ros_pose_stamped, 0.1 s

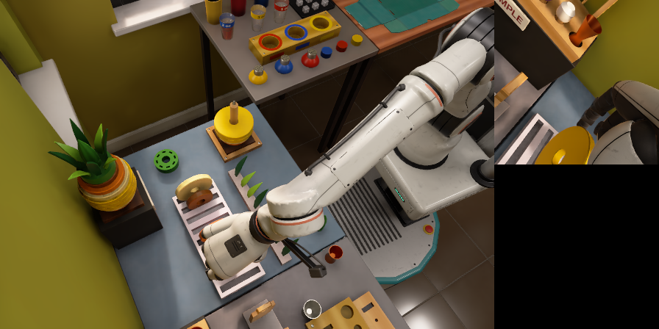R 701 115 148, -16 -25 -95, 98 10 -18, 70, tips 22 4 177, 21 128 179, 9 63 89, -14 60 81, -31 59 73. Base. Camera 793 313 982, -22 -43 -88, -92 39 4
pose: {position: {x: 0.7009, y: 0.1147, z: 0.1481}, orientation: {x: 0.656, y: 0.740, z: -0.148, w: 0.027}}
gripper: {position: 0.0701}
thumb: {thumb_x: 0.0218, thumb_y: 0.0041, thumb_z: 0.1772}
index: {index_x: 0.0212, index_y: 0.1284, index_z: 0.1785}
middle: {middle_x: 0.0092, middle_y: 0.0626, middle_z: 0.0894}
ring: {ring_x: -0.0145, ring_y: 0.0596, ring_z: 0.0805}
little: {little_x: -0.0309, little_y: 0.0595, little_z: 0.0727}
base: {forward: 0.0000, left: 0.0000, turn_left: 0.000}

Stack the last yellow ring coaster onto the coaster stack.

pose: {position: {x: 0.6820, y: 0.0988, z: 0.1897}, orientation: {x: 0.665, y: 0.740, z: -0.092, w: -0.026}}
gripper: {position: 0.0556}
thumb: {thumb_x: 0.0234, thumb_y: 0.0408, thumb_z: 0.1752}
index: {index_x: 0.0237, index_y: 0.0915, index_z: 0.1766}
middle: {middle_x: 0.0093, middle_y: 0.0641, middle_z: 0.0893}
ring: {ring_x: -0.0144, ring_y: 0.0608, ring_z: 0.0790}
little: {little_x: -0.0303, little_y: 0.0595, little_z: 0.0723}
